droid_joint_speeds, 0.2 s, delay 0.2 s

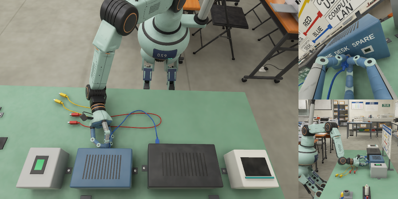R joints 38 66 82 122 75 -1, 618 -284 48, 95 28 -12, 1 -43 -90, 7, tips 0 -14 144, 3 3 139, -11 12 145. Torso joints 230. Base. Camera 806 -148 713, -53 6 -85, 2 100 6

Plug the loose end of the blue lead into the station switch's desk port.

[-0.07, -0.20, 0.59, 0.52, 0.03, -0.42, 0.94, 0.000, 0.007, 0.000, 0.000, 0.000, 0.000, 0.000, 0.000, 0.000, 0.000, 0.000, 0.000, 0.00]
